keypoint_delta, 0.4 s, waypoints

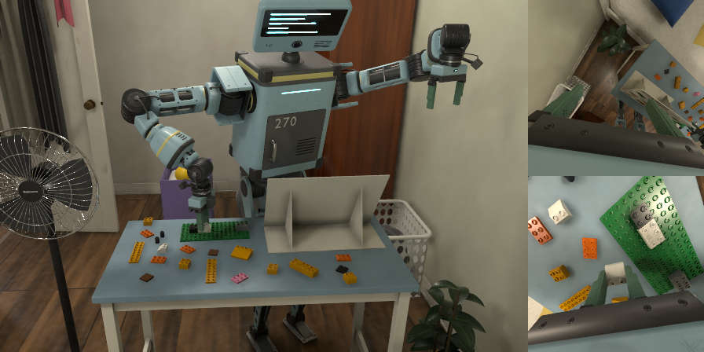R -214 746 1379, 0 100 0, 34 0 94, 31. L 581 317 1406, 0 100 0, -89 0 -46, 110. Base. Camera 828, 0 38 93, 100 0 0

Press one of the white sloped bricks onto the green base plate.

R423511572519499528484499473 L500499500500501500500500501 B500500500
